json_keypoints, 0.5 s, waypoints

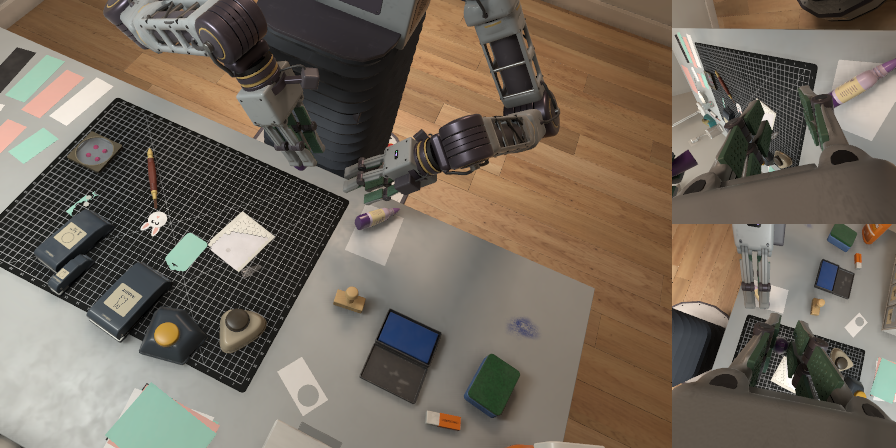R 521 135 257, -1 51 -86, 100 2 0, 20. L 447 230 128, 16 -62 -77, -31 70 -64, 48. Camera 1008 352 929, -49 -14 -86, -42 90 9
{"right": {"points": [522.5, 73.2, 360.2, 500.7, 134.1, 257.2, 540.9, 135.1, 257.1]}, "left": {"points": [428.1, 304.8, 220.3, 436.5, 253.9, 106.8, 457.7, 206.3, 149.9]}}

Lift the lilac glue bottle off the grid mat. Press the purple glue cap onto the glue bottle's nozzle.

{"right": {"points": [522.6, 72.9, 360.2, 510.9, 134.1, 257.2, 530.9, 134.6, 257.1]}, "left": {"points": [403.7, 316.0, 224.0, 435.5, 295.0, 104.5, 421.1, 229.8, 134.5]}}
